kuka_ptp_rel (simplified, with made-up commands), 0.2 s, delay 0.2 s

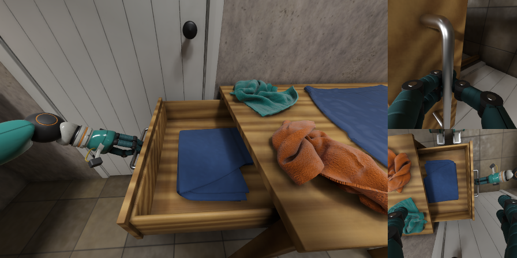R joints 109 28 -54 76 98 -113 -15, 440 22 1171, 0 0 -100, 0 100 0, 126, tips 0 -75 146, 12 74 147, -12 74 147. L joints 27 36 -24 70 90 -57 -88, 490 188 698, 25 -71 -66, -3 67 -74, 0, tips 0 -1 142, 12 -3 145, -12 -5 146. Torso joints 483. Base. Head 0 40. Camera 194 -1 1048, 77 0 -64, 0 -100 0

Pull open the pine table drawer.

L: PTP_REL {A1 -0.08, A2 0.28, A3 0.33, A4 -0.39, A5 0.46, A6 -0.37, A7 -0.67}
